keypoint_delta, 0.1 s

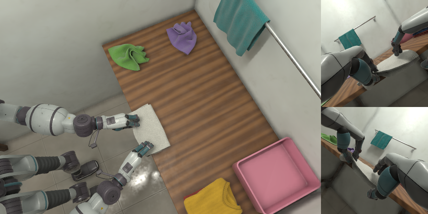R -85 1139 165, 45 74 50, 50 -68 54, 71, tips 21 12 153, 30 103 155, 5 104 154. L -130 1123 301, 63 77 15, -74 64 -19, 5, tips 23 -39 154, 30 -64 155, 6 -65 155. Base. Camera 1148, 0 94 33, 100 0 0

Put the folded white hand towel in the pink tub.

R494514494512494513509476508t500500500i500500500m500500500 L500501500504496502497503500t503463486i498523489m501513493 B500500500
